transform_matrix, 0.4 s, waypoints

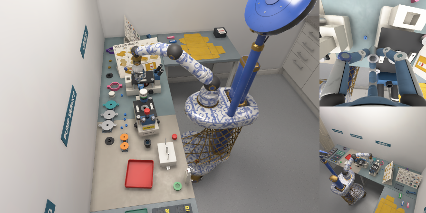R 545 -279 1006, 1 0 -100, -37 -93 -1, 21, tips 0 -17 146, 16 9 146, -17 10 146. Base. Camera 551 991 2093, -9 -66 -75, -99 14 0
matrix: 0.928 -0.372 0.006 0.545 -0.373 -0.928 0.004 -0.279 0.004 -0.006 -1.000 1.006; gripper: 0.021; thumb: 0.000 -0.017 0.146; index: 0.016 0.009 0.146; middle: -0.017 0.010 0.146
base: 0.000 0.000 0.000

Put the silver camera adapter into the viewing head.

matrix: 0.848 -0.530 -0.004 0.419 -0.530 -0.848 0.006 -0.357 -0.006 -0.003 -1.000 1.068; gripper: 0.006; thumb: 0.000 -0.003 0.139; index: -0.002 0.000 0.136; middle: 0.002 -0.003 0.135
